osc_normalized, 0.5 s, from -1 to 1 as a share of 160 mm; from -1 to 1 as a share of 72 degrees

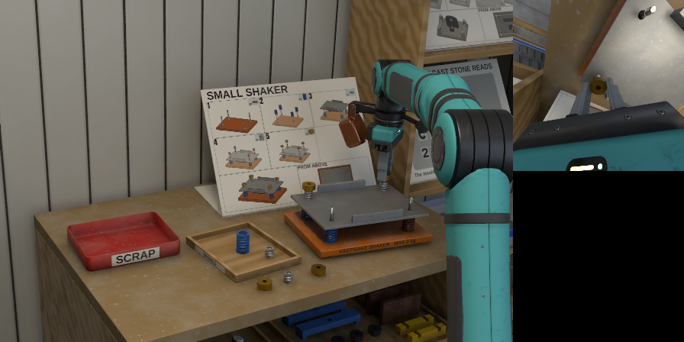R 656 -511 110, 0 0 -100, -36 93 0, 29. Camera -315 905 762, 65 -67 -36, -71 -71 3

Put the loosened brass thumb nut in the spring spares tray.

[-0.003, 0.000, 0.014, 0.001, 0.001, 0.807, 0.97]
